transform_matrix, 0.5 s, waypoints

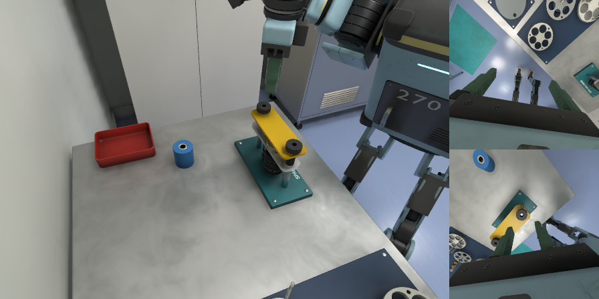R 398 -288 195, 0 0 -100, -91 -42 0, 44. L 483 130 216, 0 0 -100, 0 -100 0, 110. Base. Camera 837 -53 491, -55 -44 -71, -63 77 1
right matrix: 0.417 -0.909 0.004 0.398 -0.909 -0.418 -0.002 -0.288 0.004 -0.003 -1.000 0.195; gripper: 0.044
left matrix: 1.000 0.001 0.001 0.483 0.001 -1.000 0.000 0.130 0.001 0.000 -1.000 0.216; gripper: 0.110
base: 0.000 0.000 0.000

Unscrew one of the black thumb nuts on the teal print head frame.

right matrix: 0.005 -1.000 0.002 0.406 -1.000 -0.005 -0.001 -0.296 0.001 -0.002 -1.000 0.150
left matrix: 1.000 0.001 0.000 0.483 0.001 -1.000 0.000 0.130 0.000 0.000 -1.000 0.216
